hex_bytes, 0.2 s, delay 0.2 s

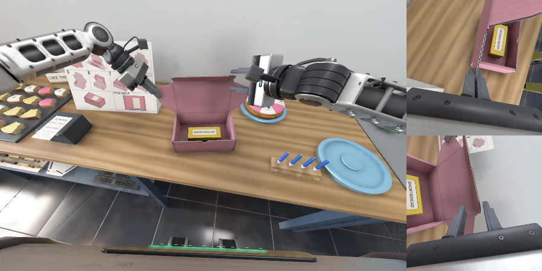R 94 219 377, -53 39 75, -2 -89 45, 34. L -165 305 432, 57 82 1, 4 -2 -100, 2. Base. Head 2 52. Camera 476, 0 79 62, 100 0 0

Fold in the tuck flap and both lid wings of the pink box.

6487807DC873817854B06800800800800800800FFF800800800800800
